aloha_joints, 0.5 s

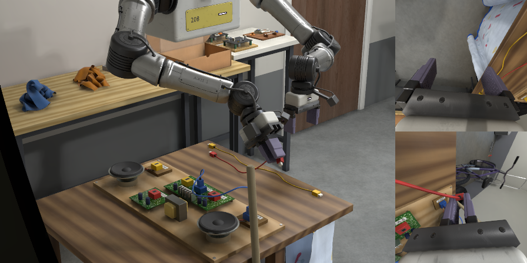R joints 73 47 -95 87 30 -48 -33, 680 -314 147, 73 -8 -68, 67 24 70, 14. L joints 55 8 -69 82 54 -98 65, 518 -22 106, 0 0 -100, 0 -100 0, 94. Torso joints 470. Base. Camera 1651 -1389 807, -71 60 -38, 65 76 -2
[0.967, 0.148, -1.203, 1.433, 0.938, -1.709, 1.126, 1.00, 1.271, 0.818, -1.660, 1.519, 0.530, -0.831, -0.580, 0.15, 0.470, 0.000, 0.000, 0.000]

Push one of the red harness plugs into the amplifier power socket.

[0.967, 0.148, -1.203, 1.433, 0.938, -1.710, 1.127, 1.00, 1.190, 0.927, -1.543, 1.653, 0.585, -0.887, -0.285, 0.00, 0.470, 0.000, 0.000, 0.000]
